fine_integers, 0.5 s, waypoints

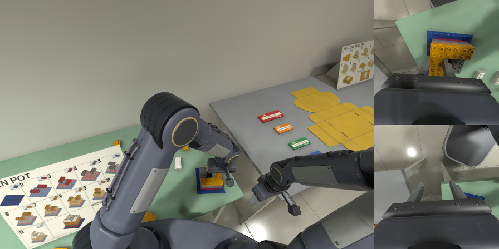R 291 -261 95, 0 0 -100, -45 89 1, 66. L 382 -99 65, 5 0 -100, -14 99 -1, 30. Base. Camera 51 6 758, 67 7 -74, 10 -99 0
29133,-26078,9472,7329,-30514,-81,6638,38240,-9928,6484,-2171,30793,-25,3039,0,0,0

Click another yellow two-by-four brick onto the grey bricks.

29130,-26071,9469,7328,-30510,-81,6638,38231,-9885,6534,-2186,30905,-14,6638,7,9,6
